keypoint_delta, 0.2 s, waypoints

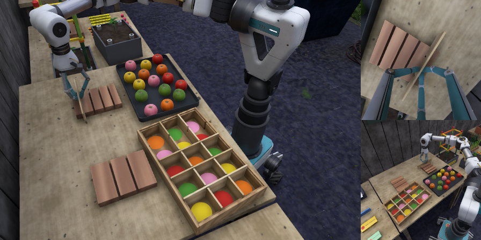R -402 682 801, 0 100 0, -92 0 -40, 2, tips 0 -9 199, 5 4 199, -4 4 199. Base. Camera 736, 0 71 70, 100 -1 0

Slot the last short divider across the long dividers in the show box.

R500500500495500498504500502t500511496i490493496m510492495 B500500500
